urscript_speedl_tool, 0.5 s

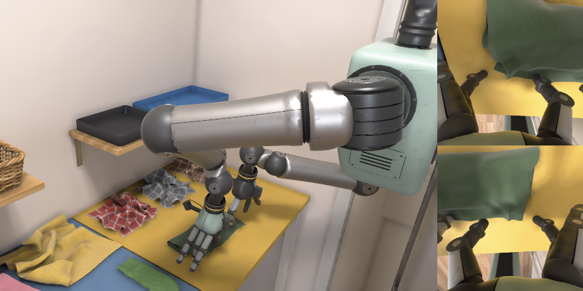R 123 702 1025, -7 100 5, 54 0 84, 80, tips 0 -49 145, 23 101 131, 0 48 146, -23 100 132. L 22 724 877, -8 100 5, 54 0 84, 80, tips 0 49 145, 23 -102 130, 0 -48 147, -23 -103 129. Base. Camera 1549, 3 41 91, 100 -8 0

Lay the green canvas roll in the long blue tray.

speedl(in_tool([0.025, 0.024, -0.041, -0.01, -0.02, -0.53]), a=5) # right
rq_move(92) # right
set_thumb([0.000, 0.000, 0.000]) # right
set_index([0.000, 0.000, 0.000]) # right
set_middle([0.000, 0.000, 0.000]) # right
set_ring([0.000, 0.000, 0.000]) # right
speedl(in_tool([0.001, -0.002, -0.028, 0.00, 0.00, 0.00]), a=5) # left
rq_move(92) # left
set_thumb([0.000, 0.000, 0.000]) # left
set_index([0.000, 0.000, 0.000]) # left
set_middle([0.000, 0.000, 0.000]) # left
set_ring([0.000, 0.000, 0.000]) # left
set_base([0.000, 0.000, 0.000])
